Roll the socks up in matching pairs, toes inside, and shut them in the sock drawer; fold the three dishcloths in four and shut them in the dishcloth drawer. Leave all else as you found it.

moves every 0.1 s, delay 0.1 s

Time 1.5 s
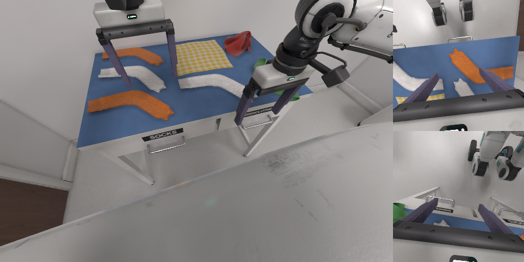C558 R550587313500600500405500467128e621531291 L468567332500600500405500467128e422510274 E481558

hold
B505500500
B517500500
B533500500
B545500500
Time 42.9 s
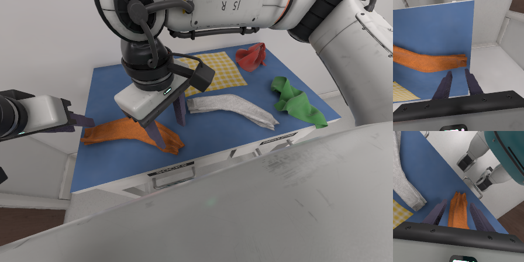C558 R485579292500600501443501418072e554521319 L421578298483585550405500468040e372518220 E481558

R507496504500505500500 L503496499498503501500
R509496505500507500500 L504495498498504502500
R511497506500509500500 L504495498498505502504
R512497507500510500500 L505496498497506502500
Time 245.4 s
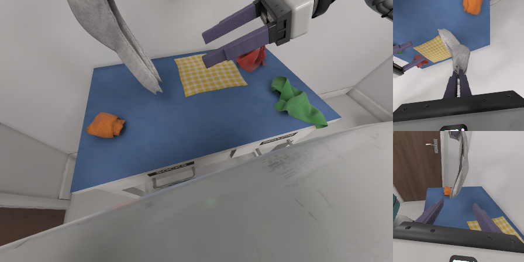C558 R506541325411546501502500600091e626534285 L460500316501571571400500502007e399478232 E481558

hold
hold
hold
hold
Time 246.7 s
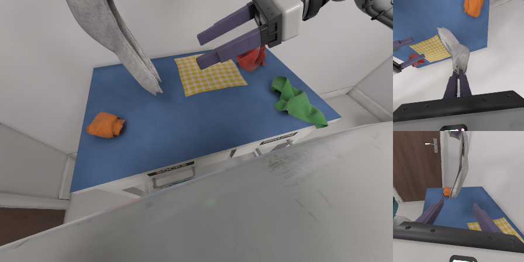C558 R502542325411546501502500600091e624534287 L459500317495571570400500492007e402476232 E481558

R486507500 L499502501499490499500
R485508500 L499502501498490499500
R485507501 L499502500498489500500
R485507501 L500501500499490500500
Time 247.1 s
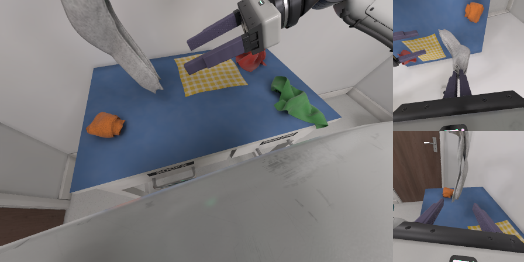C558 R495545325411546501502500600091e621536292 L459501317485573566403500477007e407473233 E481558

R486506500 L500501500500492500500
R487506500 L499502501499493500500
R489505500 L499501501499494500500
R491504501
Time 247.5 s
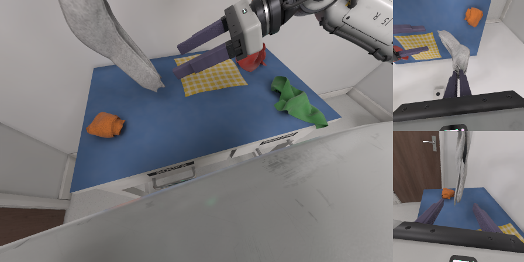C558 R489548325411546501502500600091e617537296 L459502317477574563406500465007e413471235 E481558

R493503500
hold
hold
R500500500
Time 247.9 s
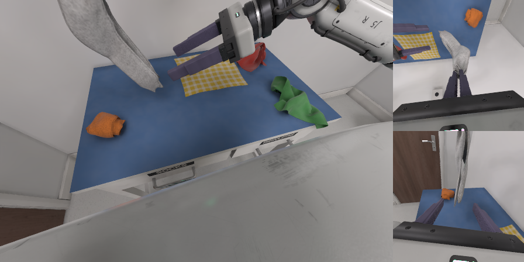C558 R487549325411546501502500600091e615537298 L459502317476574563407500464007e414470236 E481558

hold
hold
hold
hold
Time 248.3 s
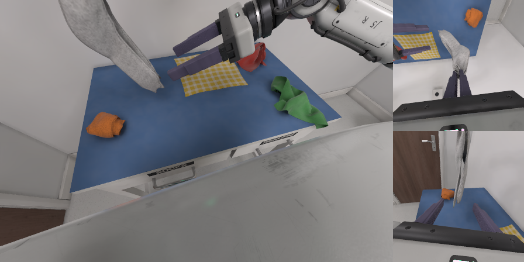C558 R487549325411546501502500600091e615537298 L459502317476574563407500464007e414470236 E481558

R495503499501500500496
R489506498e494499506
R485508497500500500496e492499508 Le501498497
R484508497
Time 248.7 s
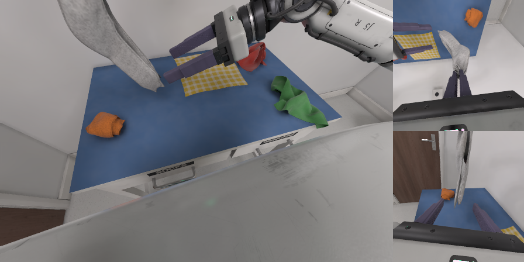C558 R484550324411546502502500600091e614537300 L459501317476574563407500464007e414470236 E481558

R484508497500500500496
R484509498
R485508499500500500496
R486507499
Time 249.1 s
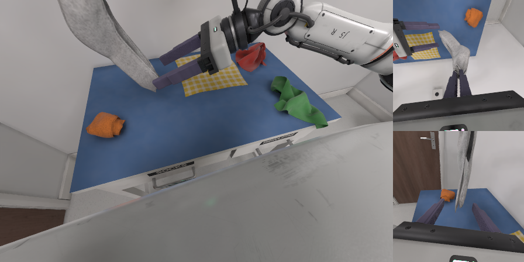C558 R476554323411546501501500600084e608538304 L459502317476574563407500464007e414470235 E481558

R486507500500500500496
R486507500
R487506500500500501496
R489506501
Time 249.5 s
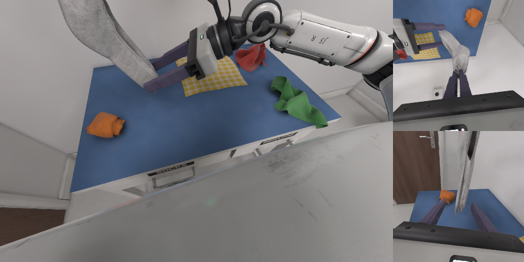C558 R470557323411546501501500600075e603539307 L459502317476574563407500464007e414470235 E481558

R492505501500500500496
R495502500
R498501500500501500496
hold
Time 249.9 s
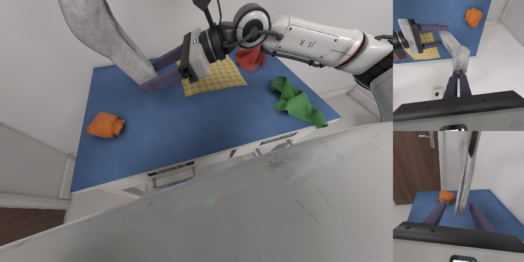C558 R467559323411545501501500600067e600540309 L459502317476574563407500464007e414470235 E481558

R500500500500500500496
hold
R500499500500500500496
hold
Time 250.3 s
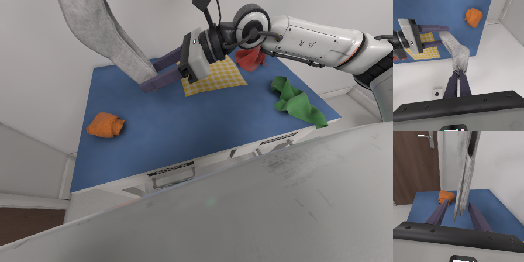C558 R467559323411545502502500600059e600540309 L459502317476574563407500464007e414470235 E481558

R500500500500500500496
hold
R500500500500500500496
hold
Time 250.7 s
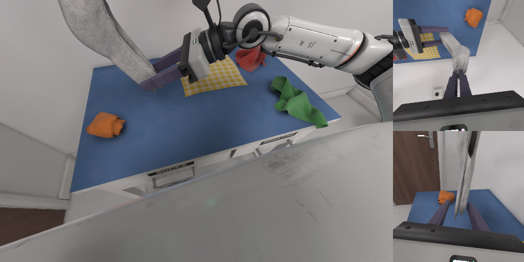C558 R467559323411545502502500600055e600540309 L459502317476574563407500464007e414470235 E481558

R500500500500500500496
hold
R500500500500500500496
hold
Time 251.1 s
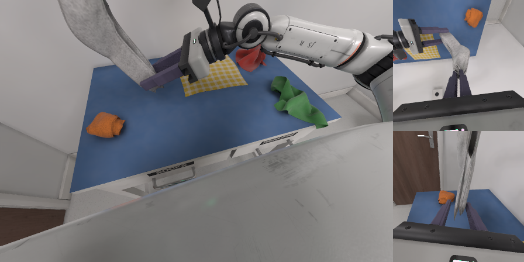C558 R467559323411545502502500600043e600540309 L459502317476574563407500464007e414470235 E481558

R500500500500500500496
hold
R500500500500500500496
hold
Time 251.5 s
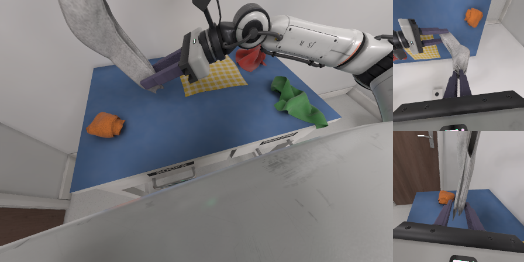C558 R467559323411545502502500600035e600540309 L459502317476574563407500464007e414470235 E481558

R500500500500500500496
hold
R500500500500500500496
hold
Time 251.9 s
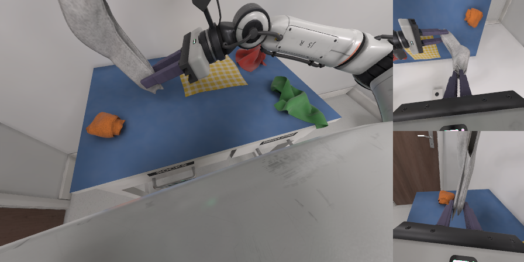C558 R467559323411545502502500600027e600540309 L459502317476574563407500464007e414470235 E481558

R500500500500500500496
hold
R500500500500500500496
hold
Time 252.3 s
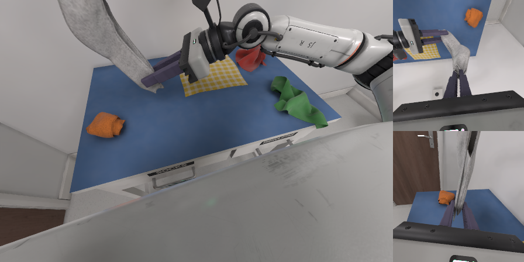C558 R467559323411545502502500600019e600540309 L459502317476574563407500464007e414470235 E481558

R500500500500500500496
hold
R500500500500500500496
hold
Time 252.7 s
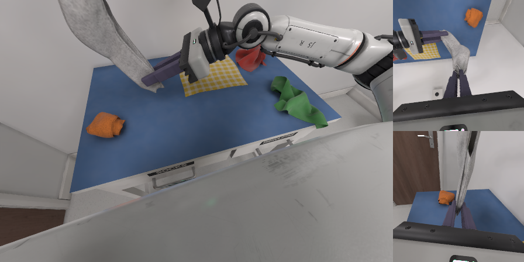C558 R467559323411545502502500600011e600540309 L459502317476574563407500464007e414470235 E481558

R500500500500500500497
hold
R500500500500500500497
hold
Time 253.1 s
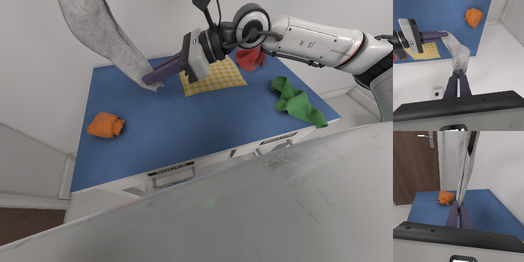C558 R467559323411545502502500600004e600540309 L459502317476574563407500464007e414470235 E481558

hold
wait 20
R500500500497501500500
R500500500494503501500 L500499501
R500500500493504501500 L501499502500500500500
